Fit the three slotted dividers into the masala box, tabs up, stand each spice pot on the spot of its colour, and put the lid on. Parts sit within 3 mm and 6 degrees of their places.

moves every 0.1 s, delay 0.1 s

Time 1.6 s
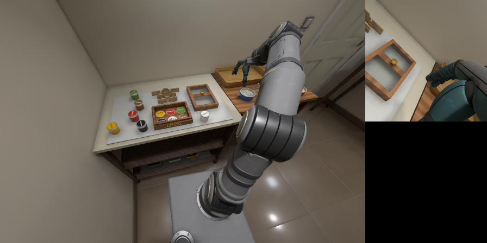C551 R563576376500600500483500599081t513490603i518589604m503590605e536546282

hold
B503503501
B510510503
R499500501 B519521505
B529532507
B536540509
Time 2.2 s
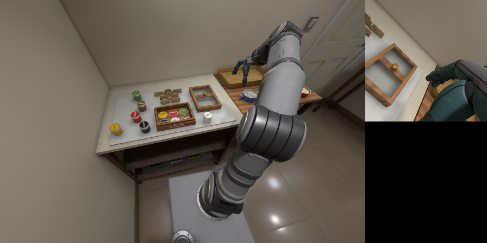C551 R555577381500600500480500598081t513490603i518589604m503590605e534547285

B542546511
B544549512
B544549512
B541545511
B537540510
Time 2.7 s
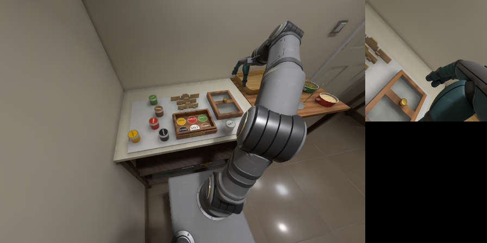C551 R559578378500600500481500598081t513490603i518589604m503590605e535548284

B530532508
B521523505
B511512503
hold
hold
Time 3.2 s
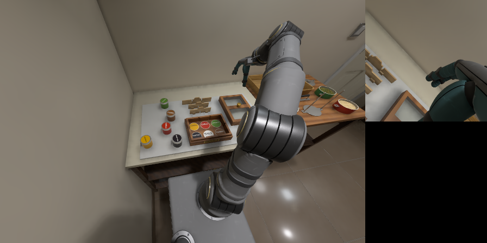C552 R563577375500600500483500599081t513490603i518589604m503590605e538546281

hold
hold
hold
R500503501e500503500
R501511500e500511500
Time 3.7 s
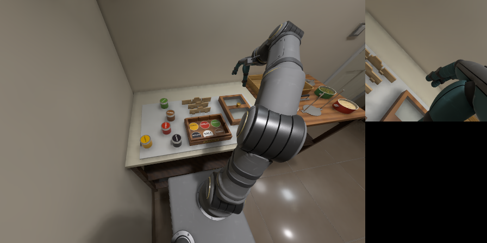C551 R566577375500600500483500599081t513490603i518589604m503590605e540547281

R500520500e500520500
R500527500e500526500
R500528501e500528500
R500524501e500526501
R500516501e500518501
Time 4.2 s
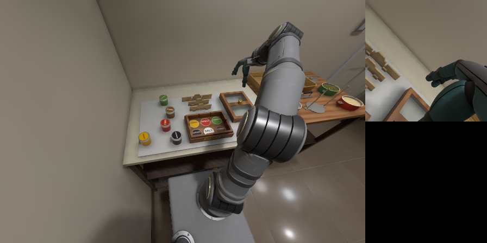C552 R563581376500600500481500598081t513490603i518589604m503590605e539550281

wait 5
Ri501500500
Ri502500500m501500500
Rm502500500
hold
hold
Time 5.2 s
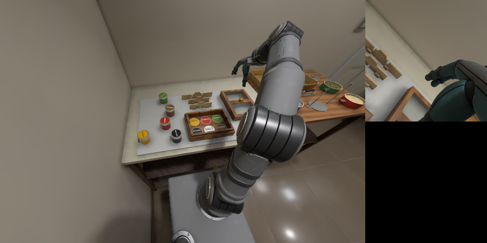C550 R561576379500600500482500598081t513490603i520589604m505590605e536546285

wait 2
R496503505t500501500i500496501m500498500
R491507511t500507501i500490501m500493500
R485514518t500512501i500486501m500488500
R481519523t500515501i500488500m500488500
R479522525t500513500i500489500m500488500
R478524526t500512500i500489500m500488500
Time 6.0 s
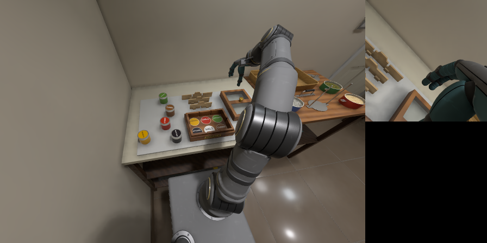C550 R555581386500600500482500598057t513504605i520573605m505576605e535547289

R478525526t500513500i500489500m500488500
R478525525t500513500i500489500m500488500
R478525525t500511500i500495500m500488500
R478525525t500503500i500494500m500495500
R479525525t500503500m500495500
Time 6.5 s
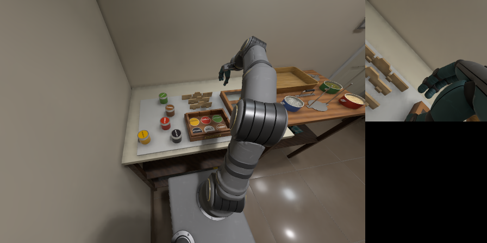C550 R546592396500600500482500598027t513520605i520560606m505559605e534549295

R479526525t500503499i500496499m500498499
R479526525t501513497i500493498m500493498
R478526525t500502500i500498500m500499500
R478526525t501508498i500496499m500496499
R479526524t499495501i500503501m500502501
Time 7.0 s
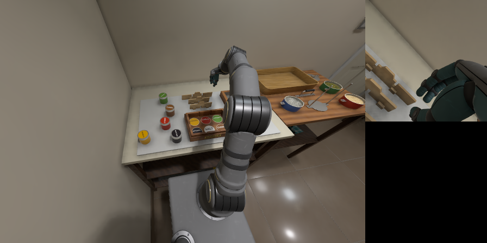C550 R538601405500600500482500598015t513526604i520554605m505555605e533553304

R479527524
R480526524
R479527524
R480526524
R480527524
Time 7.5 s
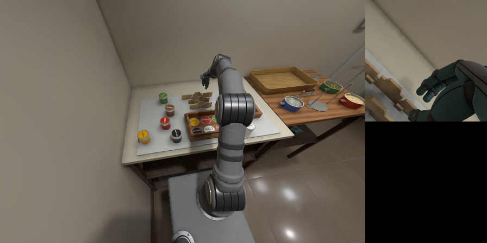C551 R529613416500600500482500598021t512522604i520556605m505556605e530559313

R480527523
R483525520
R487520515
R492513509
hold
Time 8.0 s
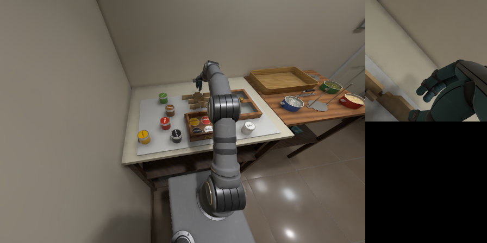C551 R522623423500600500482500598021t512522604i520556605m505556605e527567320

hold
hold
hold
R501506499
R501511499t500502500i500498500m500498500
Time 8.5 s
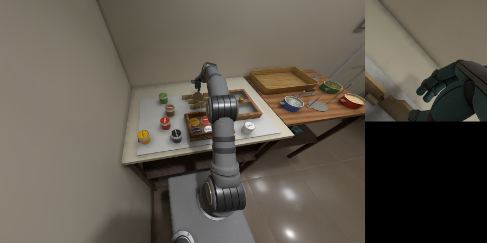C551 R522623423500600500482500598021t512522604i520556605m505556605e527567320

R501515499t500504500
R501513500t500502500
R501512499
R501509500t501504499i500497499m500497499
Rt500504500i500495500m500495500
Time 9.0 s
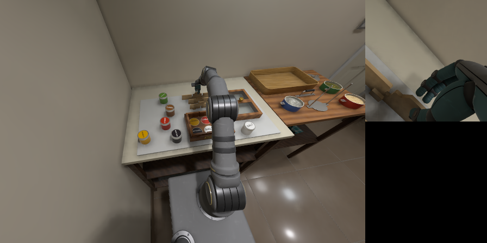C551 R522629423500600500482500598014t513526604i520553605m505553605e528567321

hold
Ri500496501m500496501
Rt500503500i500495500m500495500
Rt500503500i500494500m500495500
Rt500504501i500494500m500494500
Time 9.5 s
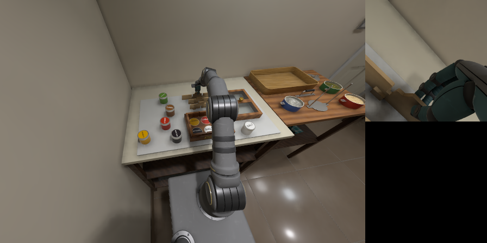C551 R522630423500600500482500598004t513530604i520546606m505546606e528568321

Rt500499500i500496500m500498500
Rt500504498i499498498m500499498
Rt501509496i499497497m500498497
R500498500t501510496i499498498m500498498
R500488500t501510497i499496498m500496499
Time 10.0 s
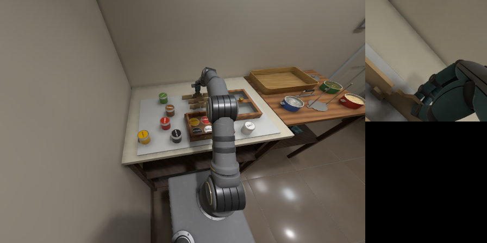C551 R522630423500600500482500598002t513531604i520546605m505546604e528568321

R500475498t501508498
R502461490i499494498
R504453478
R507455462
R510465448500501500500
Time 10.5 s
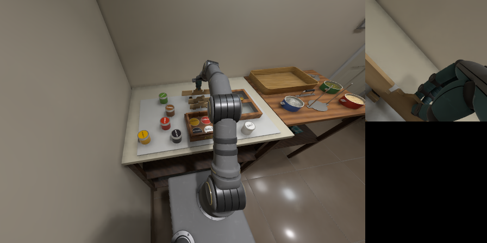C551 R523616418500600500482500598002t513531604i520545605m506545605e528561314

R511477438
R512486433501500500500
R512494431
R512499430
R512503430500500500500
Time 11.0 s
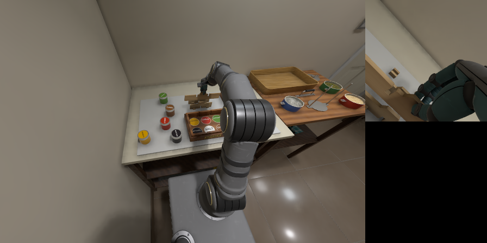C550 R528610389500600502482498598002t513531604i520545605m506545605e531547289

R512506431
R512509434
R511511439
R509512451
R507511465500500500500
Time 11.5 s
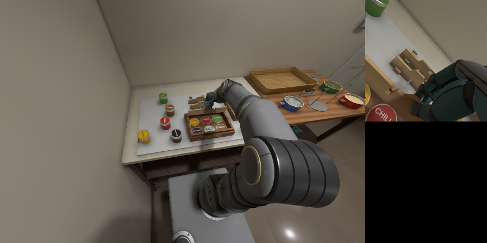C550 R532613364500600503482497598002t513531604i520545605m506545605e533544264

R504508481
Rt502509497i499496499
R501502498
R501500500499500500500
hold
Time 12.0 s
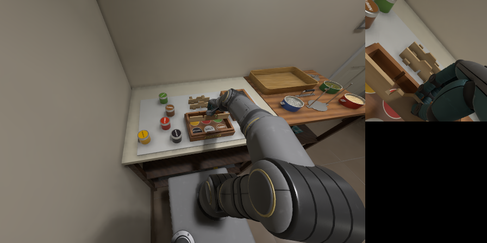C550 R533615361500600503482497598002t513531604i520545606m506545605e534545260

R500500501
R500501502500499499500
R500503502501498498500
R501504503502498497500
hold
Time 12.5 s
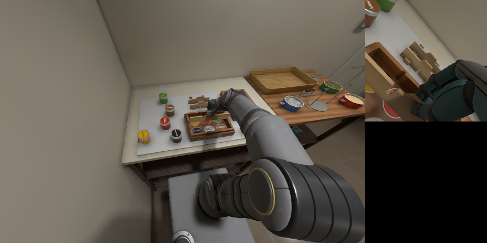C550 R533615361501600503481497598002t513531604i520545606m506545605e534545260

hold
hold
hold
R500502500
R500503500500499500500
R500504501
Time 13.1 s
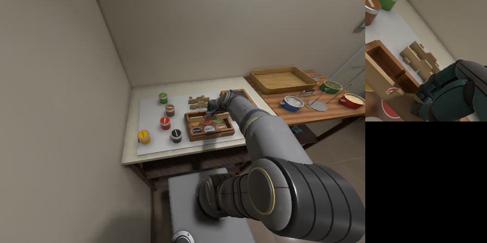C550 R533616361503600504480496598002t513531604i520546606m506545605e534545260

R500504501
R500503501
hold
hold
hold
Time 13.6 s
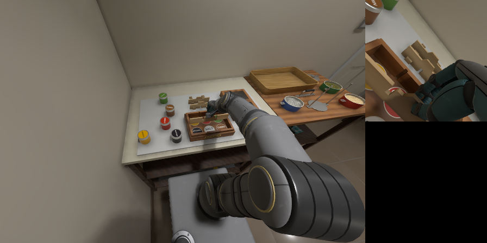C550 R533617361503600505479496598002t513531604i520545606m506545605e534545261

R501505501
R501511500
R501518500
R500521500501501501500
R500521501
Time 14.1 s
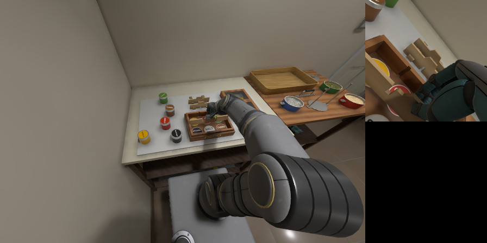C550 R533622361502600505480496598002t513531604i520546606m506545605e534545262

R500518501t500506498i499496498m499497498
R501512501500500500500t500502500i500499500m500499500
Rt500499500i500501500m500501500
Rt500499500i500502500m500502500
Rt500498500i500502500m500502500
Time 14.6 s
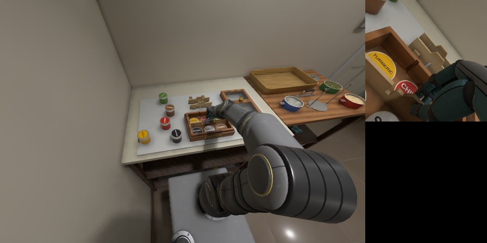C550 R533627361502600505480495598005t513529604i520547606m506546605e535544265

R500500500t500498500i500503500m500503500
Rt500495500i500506500m500506500
Rt500497500
hold
hold
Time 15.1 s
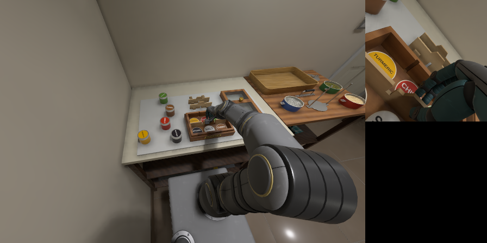C550 R533627361502600505480495598015t513525604i520553606m506553605e535545265

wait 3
R500493501
R500485502t500498500i500502500m500503500
R498480510t500497500i500503500m500504500
R497480520499500500500
R494486536498500500500
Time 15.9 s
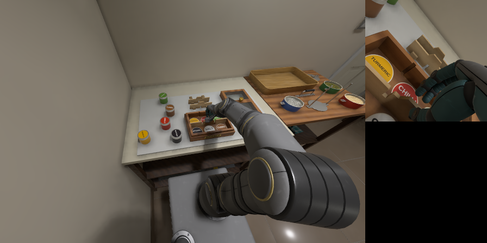C550 R533622363502600505480495598020t513523604i520556606m506556605e534544265

R492492550498501501500
R490498560498501501500
R488502564498501501500
R488505563498501501500
R489508559498501501500
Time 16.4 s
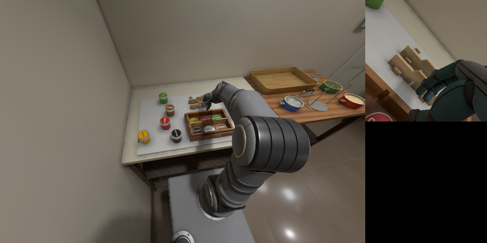C550 R529620383501600501481499598021t513523604i520556606m506557605e530546287

R492510547499501501500
R495510533
R497507518
hold
hold
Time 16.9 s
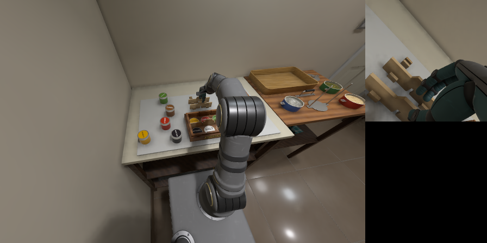C551 R526623398500600500482500598021t513523604i520556606m506557605e528551300

hold
hold
R501506500m500499500
R501511500t500502500i500498500m500497500
R501514500t500504499i499497499m500498499
R500513500t500502500i500496500m500498500
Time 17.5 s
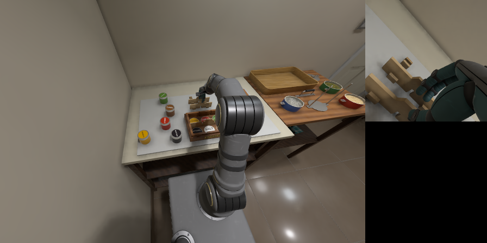C550 R526626399500600500482500598019t513523604i520555606m506555605e529551300

R500510500i500498500m500499500
R501508500t500504499i500497499m500497499
R501505500t500503500i500495500m500496500
Rt500503500i500495500m500495500
Rt500502501
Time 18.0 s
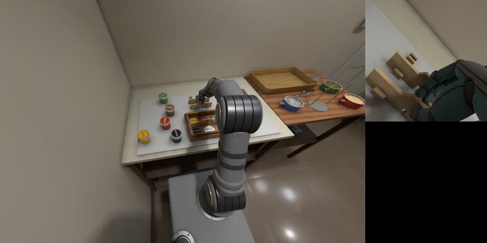C550 R526629399500600500482500598011t513527604i520550605m506552605e529552301

Rt500503501i500494500m500495500
Rt500503500i500494500m500495500
Rt500505500m500495500
Rt500501500i499499499m500495500
Rt500505498i499496498m500499499
